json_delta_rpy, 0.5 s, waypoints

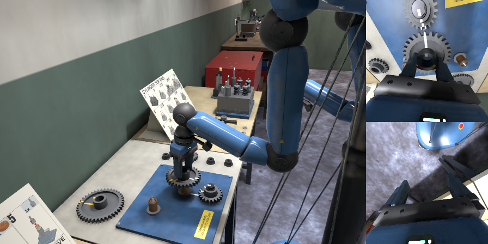R 251 -214 108, 0 0 -100, 0 100 0, 94. L 331 350 113, 7 1 -100, -16 99 0, 46. Base. Camera -303 866 697, 70 -57 -43, -65 -76 -4

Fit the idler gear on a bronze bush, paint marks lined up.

{"right": {"position": {"x": -0.5, "y": -0.5, "z": 0.0}, "rotation": {"roll": 0.0, "pitch": -0.1, "yaw": 0.0}}, "left": {"position": {"x": -1.3, "y": -1.7, "z": -28.0}, "rotation": {"roll": 0.2, "pitch": 0.0, "yaw": 5.0}, "grip": 0.39}, "base": {"forward": -0.1, "left": 0.1, "turn_left": 0.0}}
